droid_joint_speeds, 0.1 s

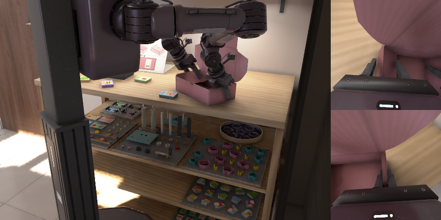R joints 92 32 -112 102 -59 -32 -22, 552 -115 29, 51 -2 -86, -3 -100 1, 9. L joints 92 43 -111 108 -41 -26 -33, 561 100 56, 54 -24 -81, -4 -97 25, 55. Torso joints 734. Base. Camera -398 -963 506, 54 74 -40, 81 -59 0

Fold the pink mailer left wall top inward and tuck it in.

[0.00, -0.01, 0.00, 0.00, -0.01, 0.00, 0.01, 0.93, 0.07, -0.34, -0.03, -0.13, -0.53, -0.21, 0.20, 0.50, 0.000, 0.000, 0.000, 0.00]
